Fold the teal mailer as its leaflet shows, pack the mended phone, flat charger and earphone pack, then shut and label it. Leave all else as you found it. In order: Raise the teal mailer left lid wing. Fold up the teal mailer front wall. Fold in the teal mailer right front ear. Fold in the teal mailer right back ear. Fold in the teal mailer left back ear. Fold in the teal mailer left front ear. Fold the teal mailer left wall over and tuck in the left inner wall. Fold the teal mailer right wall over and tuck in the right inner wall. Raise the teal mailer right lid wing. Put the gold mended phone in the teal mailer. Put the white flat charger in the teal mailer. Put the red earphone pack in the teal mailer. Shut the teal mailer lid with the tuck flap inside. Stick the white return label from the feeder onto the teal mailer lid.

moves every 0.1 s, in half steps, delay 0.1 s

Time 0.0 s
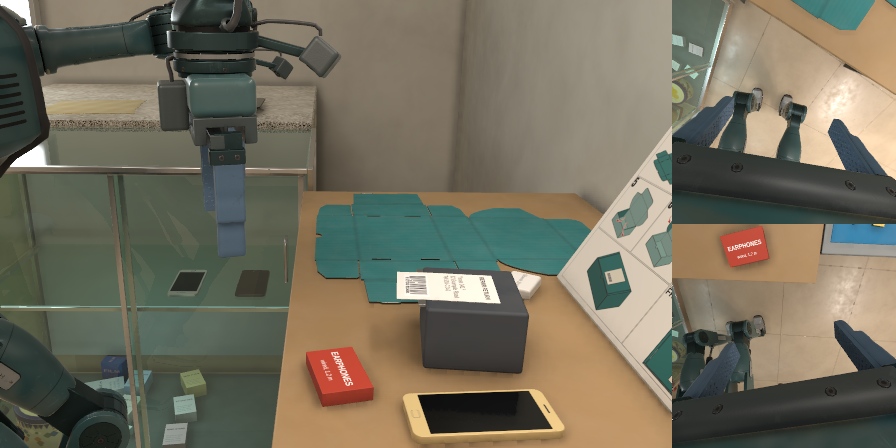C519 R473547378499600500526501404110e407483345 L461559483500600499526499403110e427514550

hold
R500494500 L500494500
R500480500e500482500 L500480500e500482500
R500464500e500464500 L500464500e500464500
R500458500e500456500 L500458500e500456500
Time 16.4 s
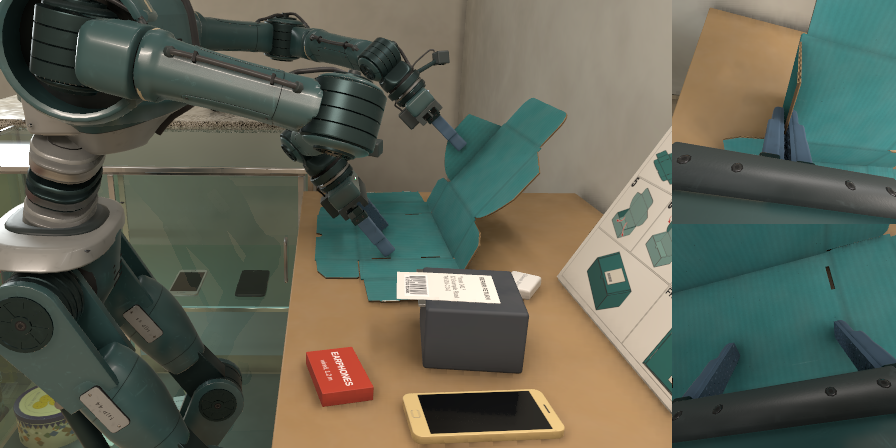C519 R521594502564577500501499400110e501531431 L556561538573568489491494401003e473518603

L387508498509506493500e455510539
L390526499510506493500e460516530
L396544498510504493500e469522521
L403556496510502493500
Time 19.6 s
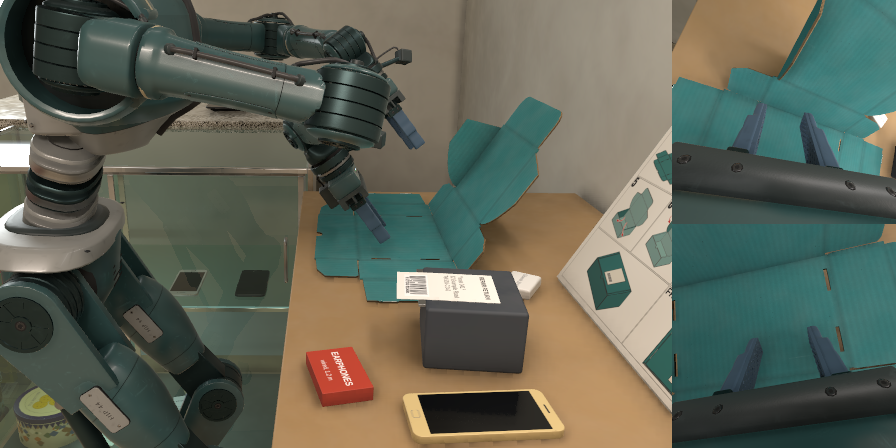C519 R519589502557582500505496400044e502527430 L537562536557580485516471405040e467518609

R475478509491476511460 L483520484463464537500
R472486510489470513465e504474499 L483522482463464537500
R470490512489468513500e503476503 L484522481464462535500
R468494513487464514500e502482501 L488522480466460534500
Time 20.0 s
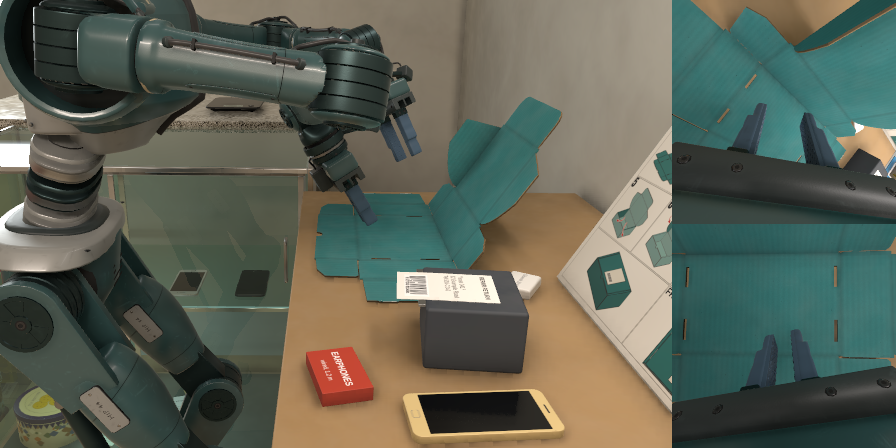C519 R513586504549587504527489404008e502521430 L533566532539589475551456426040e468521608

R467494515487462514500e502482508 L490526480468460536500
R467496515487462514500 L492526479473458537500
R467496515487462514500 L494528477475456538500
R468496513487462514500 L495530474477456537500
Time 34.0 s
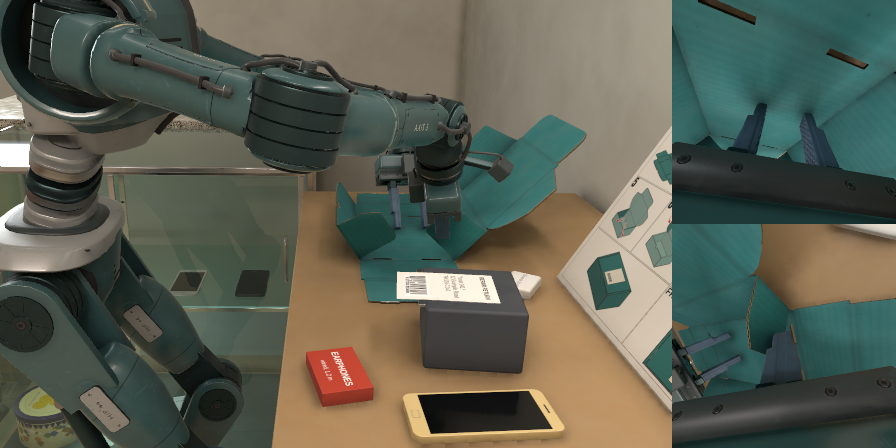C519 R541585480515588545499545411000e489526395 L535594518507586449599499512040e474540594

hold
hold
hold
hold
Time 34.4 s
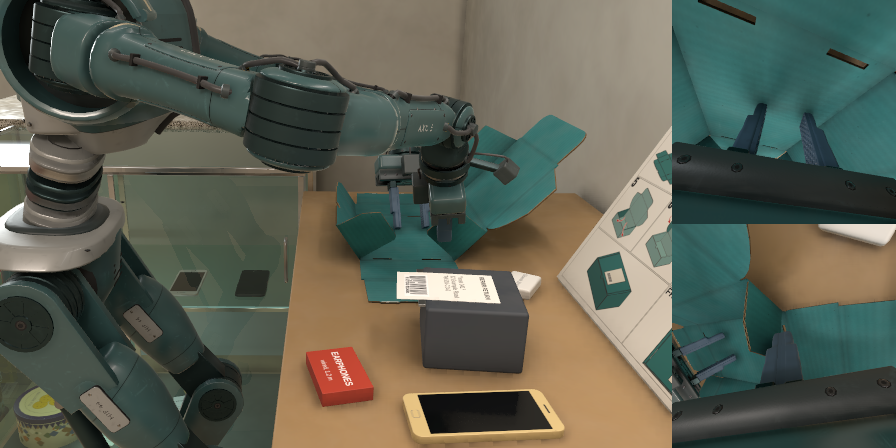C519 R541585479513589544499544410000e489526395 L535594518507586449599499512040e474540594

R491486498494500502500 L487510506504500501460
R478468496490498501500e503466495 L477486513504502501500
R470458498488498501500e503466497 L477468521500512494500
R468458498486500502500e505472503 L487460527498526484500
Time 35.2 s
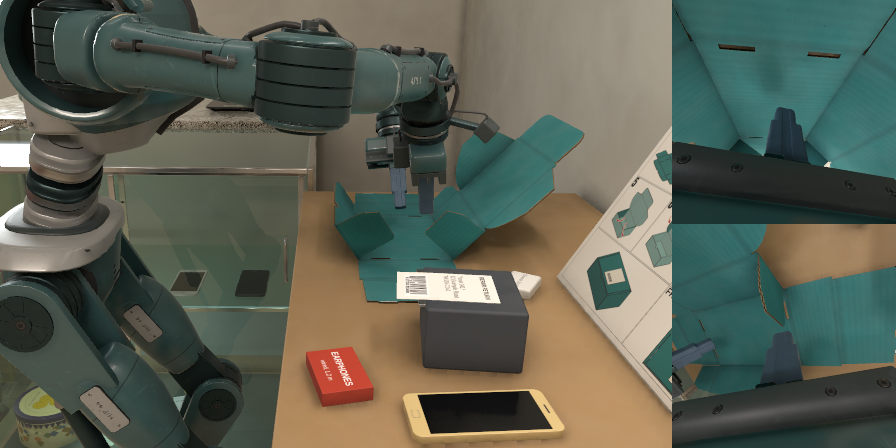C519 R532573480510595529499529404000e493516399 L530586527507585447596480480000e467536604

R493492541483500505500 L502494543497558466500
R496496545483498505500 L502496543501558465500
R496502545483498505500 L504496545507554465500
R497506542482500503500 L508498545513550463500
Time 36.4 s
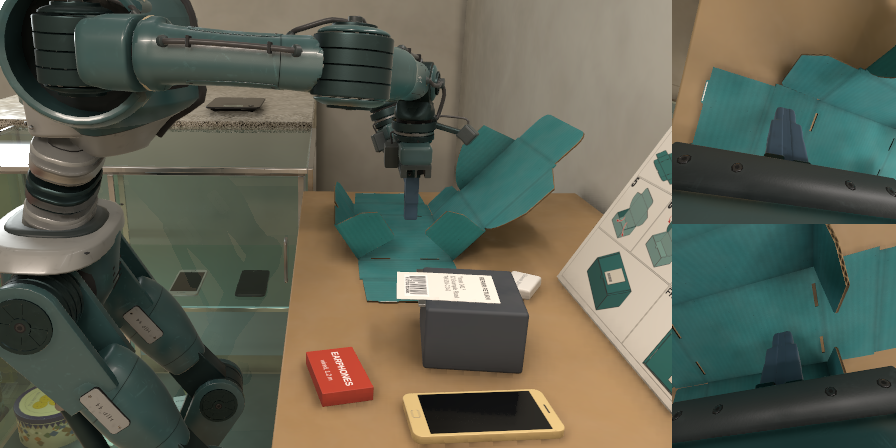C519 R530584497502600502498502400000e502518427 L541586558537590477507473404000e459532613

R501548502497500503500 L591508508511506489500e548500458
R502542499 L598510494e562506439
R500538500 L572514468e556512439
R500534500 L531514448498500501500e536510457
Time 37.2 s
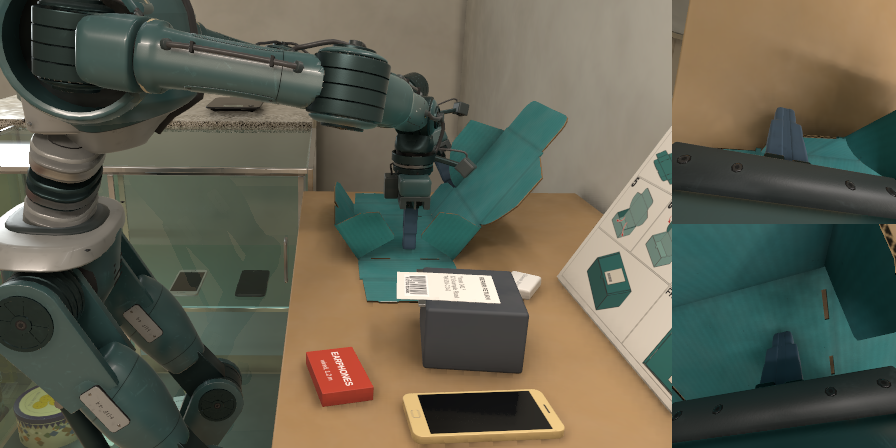C519 R530596498501600499499500400000e502523430 L559587554543588479498478402000e470533602

L443492466475504509500
L449492464476500503500
L458496454482500503500
L472500443488502508500
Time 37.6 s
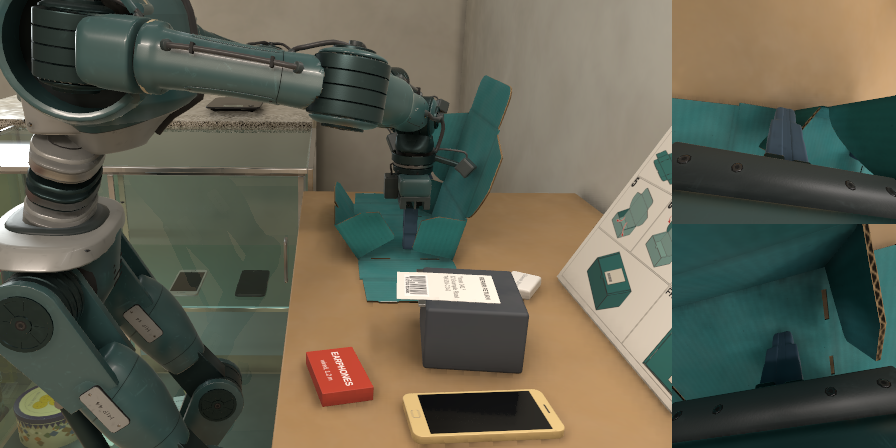C519 R530596498501600500499500400000e502523430 L545583546537585462498460408000e463534609

L487510439490504507500
L499518444490502503500
L511526451
L520530461e525510470
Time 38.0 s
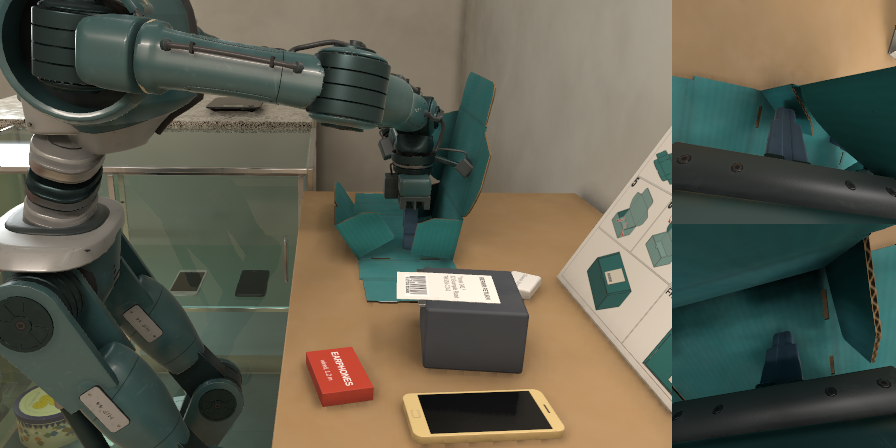C519 R530596498501600500499500400000e502523430 L542585534534583456498453412000e466538604

L521526471
L519518478
L511512489
L504504499
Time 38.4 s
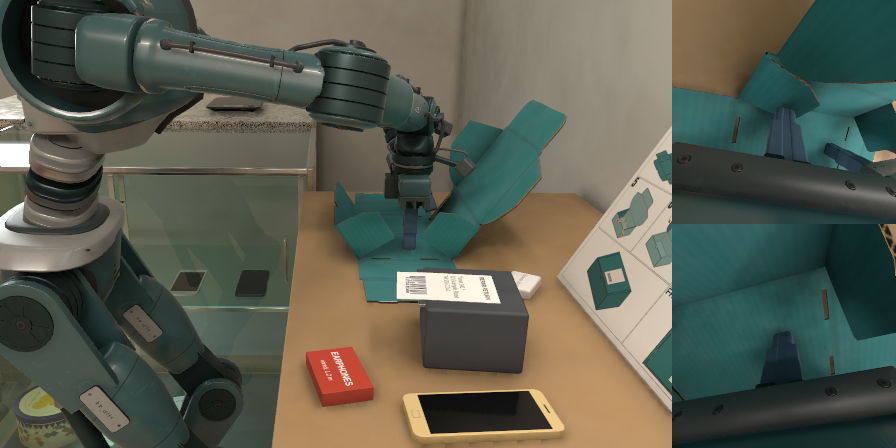C519 R530596498501600500499500400000e502523430 L546590527533583455498453412000e470539600

L495488518
L487474535
L486468547
L489476557
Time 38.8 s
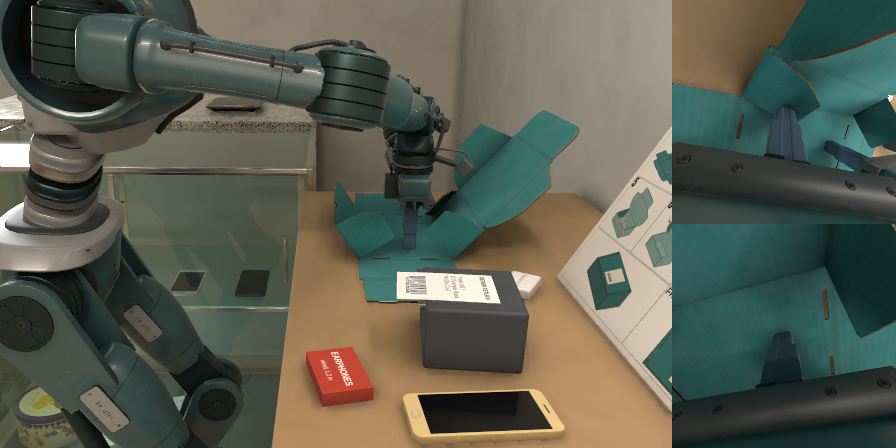C519 R530596498501600500499500400000e502523430 L544587531534583456498453412000e468538603

L498490561504502505500
L498504561507506510500
L472508556513504509500
L440510552518502505500
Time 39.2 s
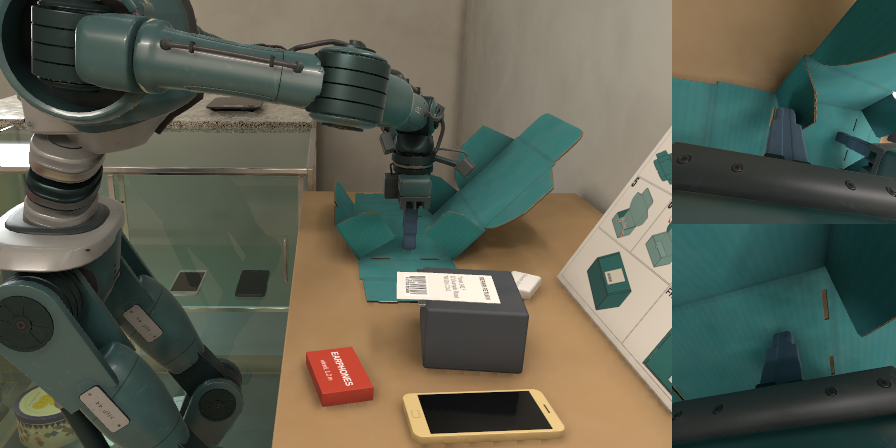C519 R530596498501600500499500400000e502523430 L542583544530585457498456410000e463535609

L423510551522502504500e450476543
L420512549522500504500e447472542
L422510547519500503500
L419510543518502503500
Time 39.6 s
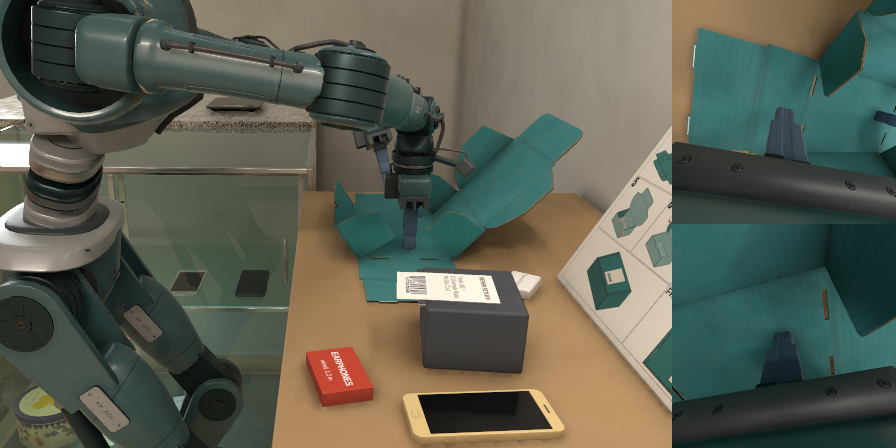C519 R530596498501600500499500400000e502523430 L526585555527592471498470405000e452530618

L415512530511502503500
L414512513505500503500
L420510497
L434510481501500502500
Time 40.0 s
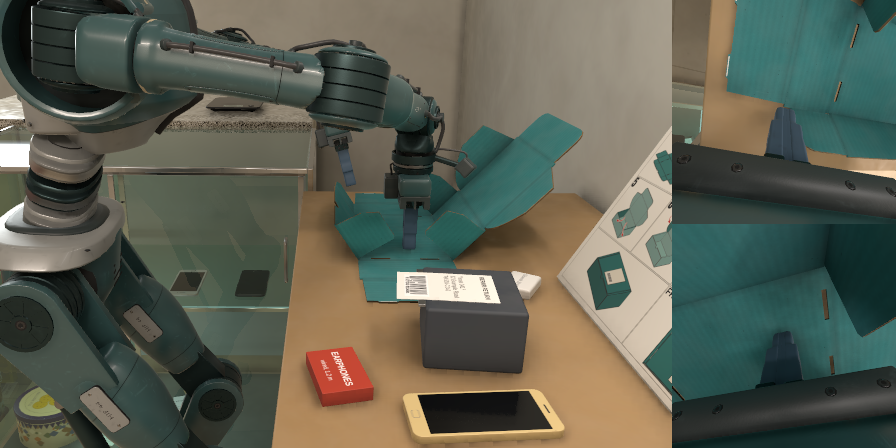C519 R530596498501600500499500400000e502523430 L507587562526594479498479402000e439526624

L464510458
L493510446498500501500
L534504464481498497500
L565498488467498493500
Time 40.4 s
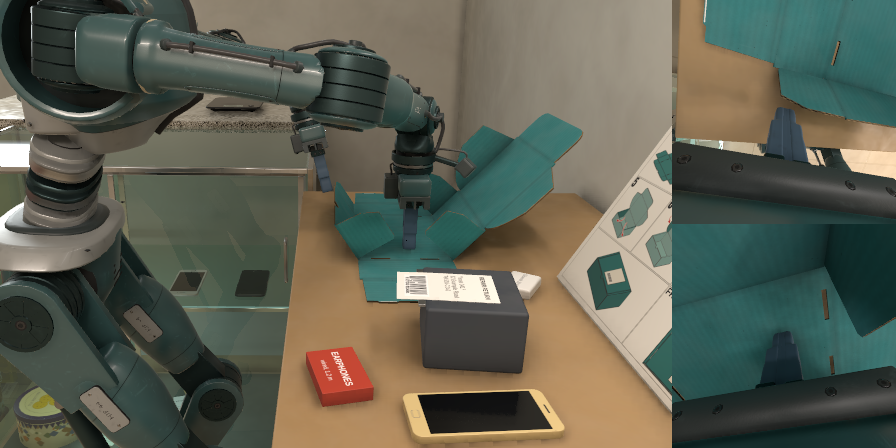C519 R530596498501600500499500400000e502523430 L498589553526594479498479402000e438528624

L574492496475498492500
L567490488
L555492472498500501500e552510477
L545494461499500504500e555510474
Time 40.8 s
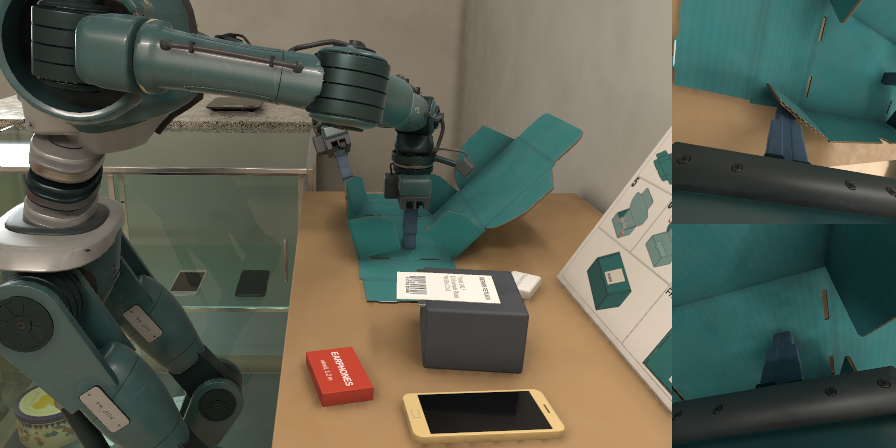C519 R530596498501600500499500400000e502523430 L512587550530589464498463407000e445530621

L532498452500502506500e555508472
L519502447500504506500e550512470
L504508447495502505500
L492512450491502505500
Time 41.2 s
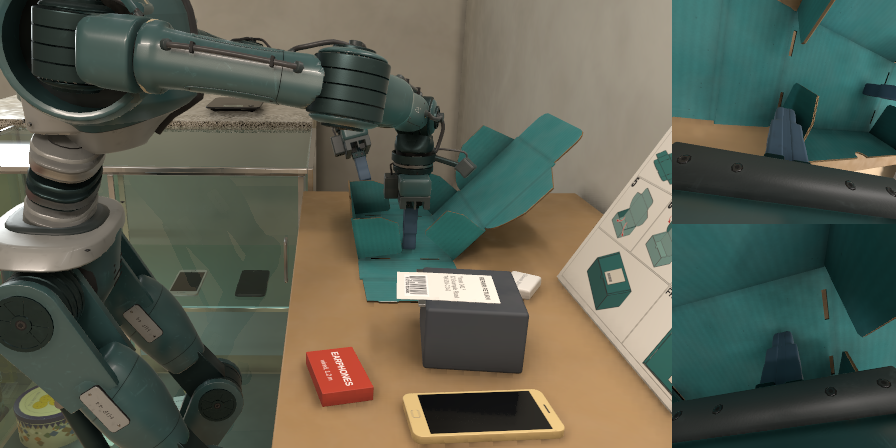C519 R530596498501600500499500400000e502523430 L517586540526590464498463407000e453532616

L482516459491502507500
L476518467492502508500
L475516472493502506500
L480512479
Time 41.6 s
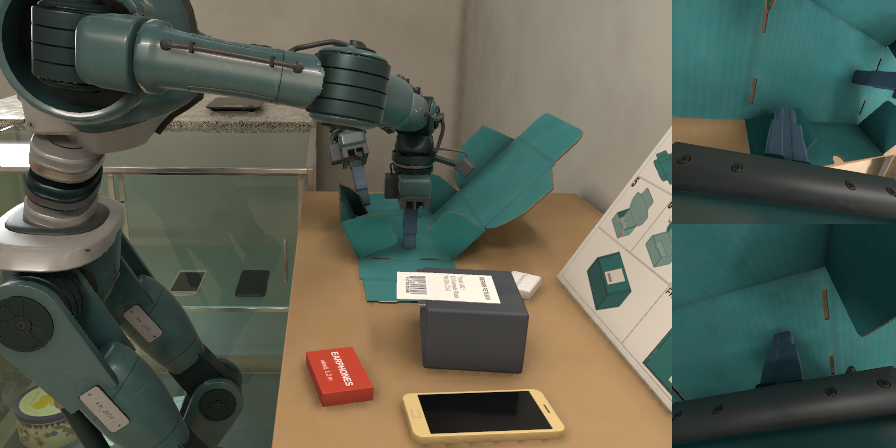C519 R530596498501600500499500400000e502523430 L513589530520588457499457410000e456536613

L490508488
L500504500500500500500
L515492517501498498500
L530480533500498494500
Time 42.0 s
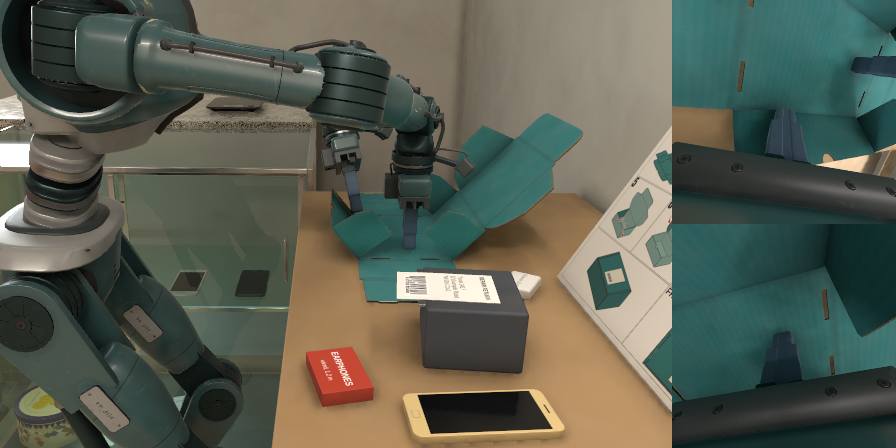C519 R530596498501600500499500400000e502523430 L511590528521588457498456410000e456536613

L534478547
L526482557
L513492563499500504500
L501500558500502506500
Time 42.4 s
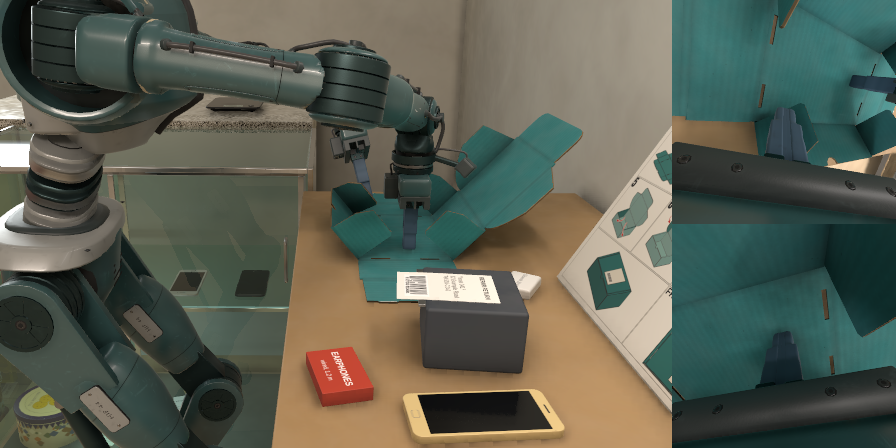C519 R530596498501600500499500400000e502523430 L516585537523587457498456410000e453533616

L499504534
L501504512
L502504501501500502500
hold
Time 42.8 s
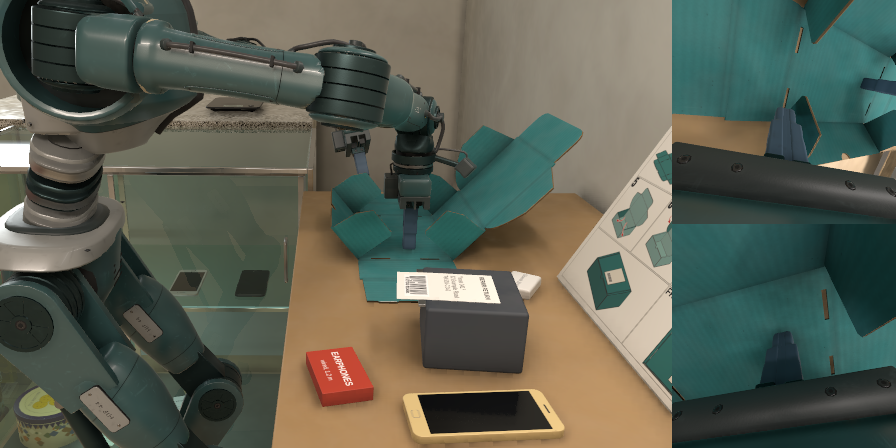C519 R530596498501600500499500400000e502523430 L516585545521588457498456410000e449532619

hold
hold
R498496501501480502540 L509500526507500502500
R496466501502458501540 L518498551515500502500
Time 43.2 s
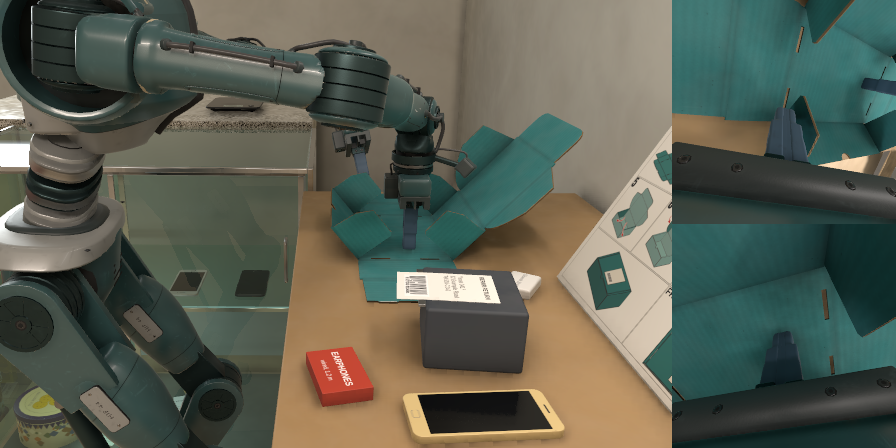C519 R530596498501600500499500400000e502523430 L516585545520588457498456410000e449532619

R498440501502448499540 L519494561517500502500e503478503
R495436497501444498540 L517492560519502501500
R496446495500442500540 L516494558519500501500
R498454492500442500540 L516498558517500502500
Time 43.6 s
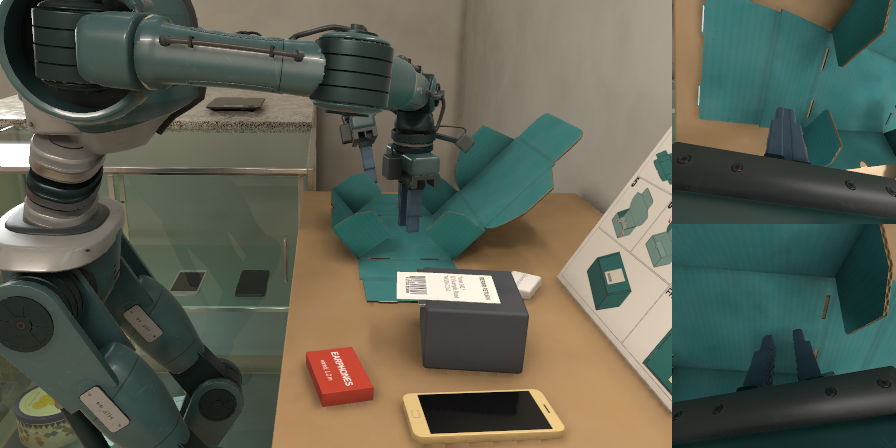C519 R529585497500600500540500408031e502517427 L520584559519593470498469405000e449527620

R497458490500440500540 L517498560517500502500
R497460488500440500540e501474487 L518496557519500501500
R496464487500438500540 L518502551519500501500
R497468482501438498540 L517506545516500500500
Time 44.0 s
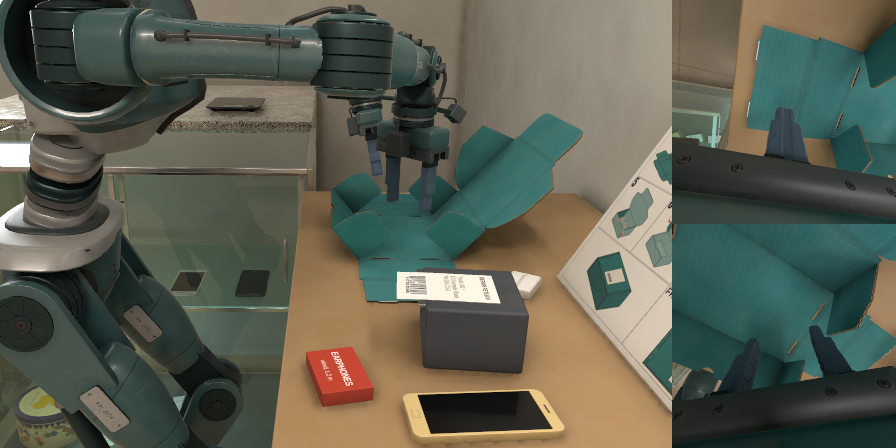C519 R529576495500600500572500431062e502513425 L524583570518596481499481402000e449526620

R499476475501438498539 L516512537516500498500
R499484467499438498500 L517514531516500498500
R498496457499440498500 L516518529516500498500
R499504452499444498500e489496460 L515518525513500496500
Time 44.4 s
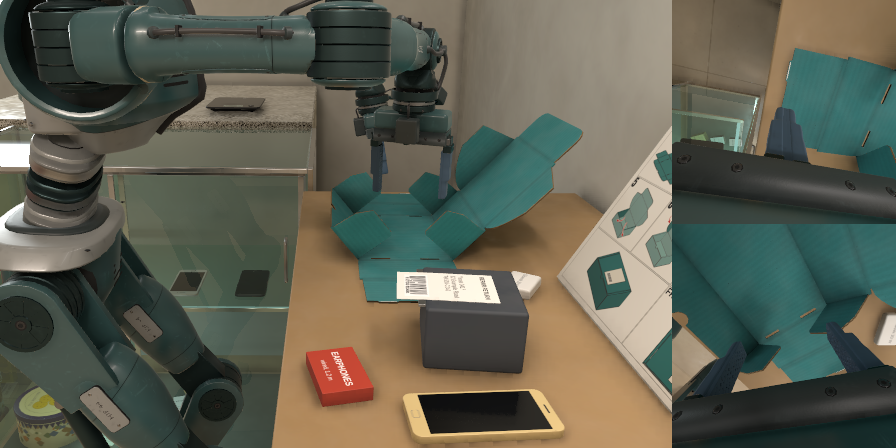C519 R528570489501600500598499478103e500511417 L528586580519598494498494400000e452526619

R500506469500464500500 L510512514510500497500
R499502490500488500500 L504504505
hold
hold
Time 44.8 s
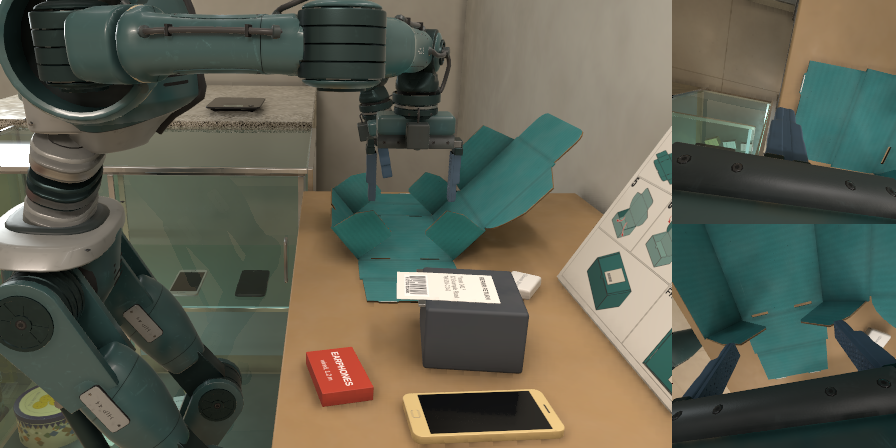C519 R528571483501600501600499499110e499510413 L530588583520598500498500400000e453526618

hold
hold
R498500501
hold
hold
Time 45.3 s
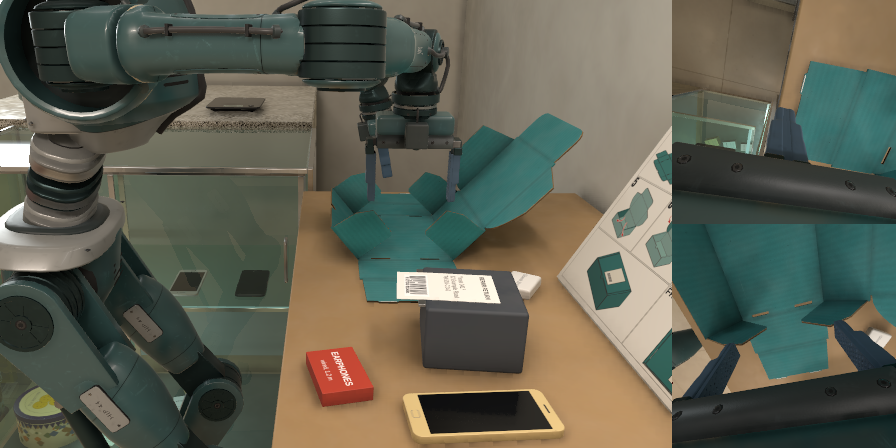C519 R528571483501600500600499499110e499510413 L530588583521598500498500400000e452526618

hold
R501504496 L503510497
R500510492500498500500 L505522496
R500516494 L507526496
R501518498 L507522496
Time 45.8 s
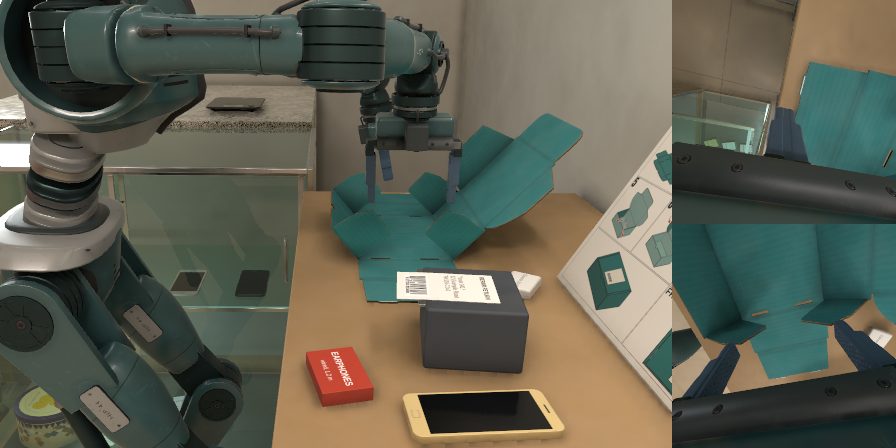C519 R528572483501600501600499500110e499511412 L530590582520598500498500400000e453527618

R500522500 L503512497
R500526500
R500518500
hold
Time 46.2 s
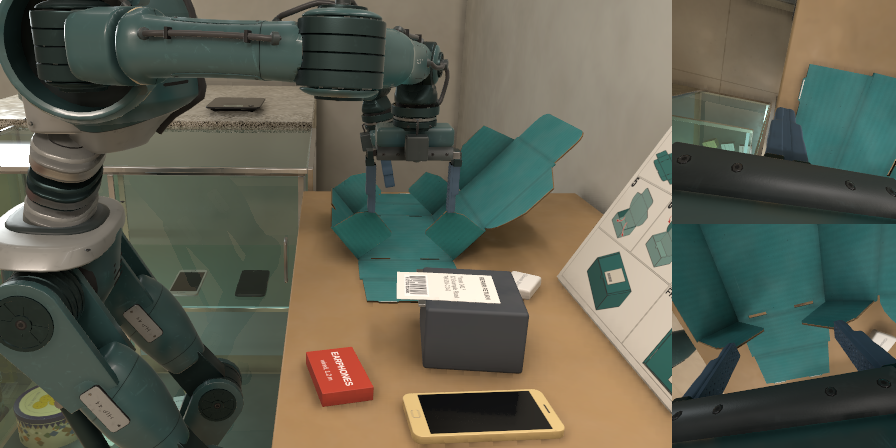C519 R528575482502600501600498500109e499513412 L531593582521598500498500400000e454529617

hold
L502502499
hold
L502502499
hold
L502502499
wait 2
R496524499499500502460 L502504501
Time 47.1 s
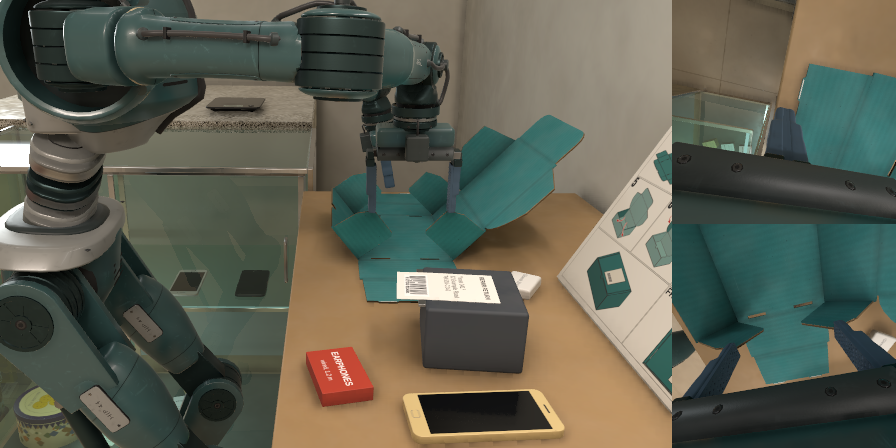C519 R528575482502600501600498500110e499513412 L531593581521598500498500400000e454529617

R496528501499500502460 L502506501
R496530501499500502460 L502506499
R498532501499500502460 L502506499
R498532501499500502460 L502508499
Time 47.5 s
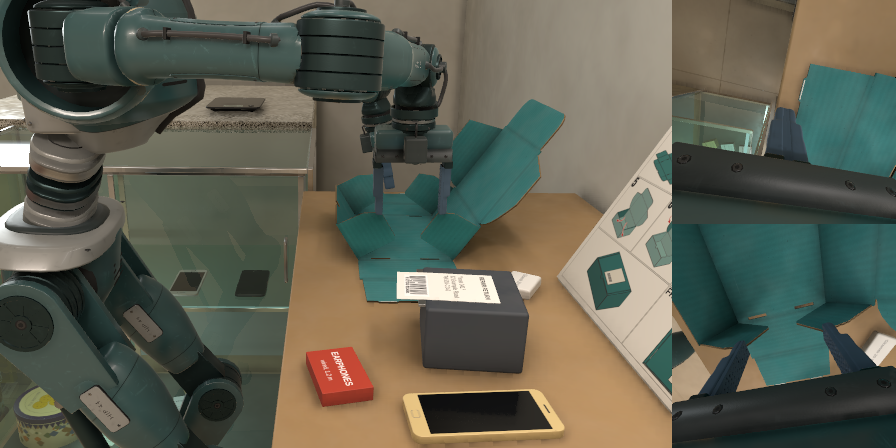C519 R528577483502600501600498500074e499513413 L531594582521598500498500400000e454529616

R498530501499500502460 L502508499
R498528501 L502506499
R498526501 L502506499
R498524501 L500506500
